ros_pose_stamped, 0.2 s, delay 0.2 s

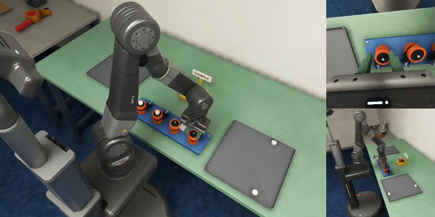R 317 -206 102, 0 1 -100, 2 100 1, 40. Base. Camera -233 -420 982, 52 35 -78, 57 -82 1
pose: {position: {x: 0.3173, y: -0.2061, z: 0.1019}, orientation: {x: 0.009, y: 1.000, z: 0.005, w: 0.001}}
gripper: {position: 0.0405}
base: {forward: 0.0000, left: 0.0000, turn_left: 0.000}

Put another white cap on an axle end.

pose: {position: {x: 0.3035, y: -0.3085, z: 0.0922}, orientation: {x: 0.008, y: 1.000, z: 0.001, w: 0.000}}
base: {forward: 0.0000, left: 0.0001, turn_left: 0.000}
